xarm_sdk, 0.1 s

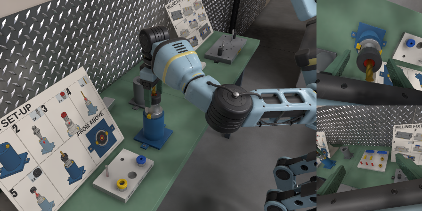R 401 -282 424, 83 38 -40, 41 -91 -1, 110. L 593 361 181, 0 0 -100, -7 100 0, 80. Base. Camera 198 1066 739, 38 -71 -59, -88 -48 1
right.set_servo_cartesian([400.6, -282.5, 424.2, -179.0, -66.6, 23.5])
right.set_gripper_position(850)
left.set_servo_cartesian([592.7, 361.4, 181.1, 179.9, 0.2, -176.1])
left.set_gripper_position(619)
base.move(0.0, 0.0, 0.0)

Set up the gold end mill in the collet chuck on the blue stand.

left.set_servo_cartesian([593.1, 361.6, 190.2, 179.8, 0.4, -176.1])
base.move(0.0, 0.2, 0.0)
